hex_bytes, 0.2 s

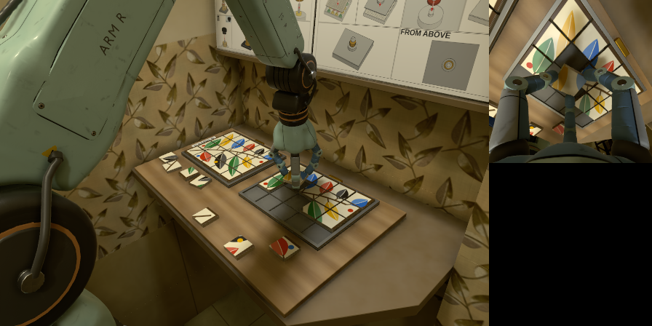R 82 426 642, 4 99 11, 80 3 -60, 46, tips 0 -30 145, 28 16 146, -27 14 145. Base. Camera 1294, -5 51 86, 100 9 0

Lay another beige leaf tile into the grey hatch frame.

8C17A4870801828A47C7C800800800800800800800800800800800800
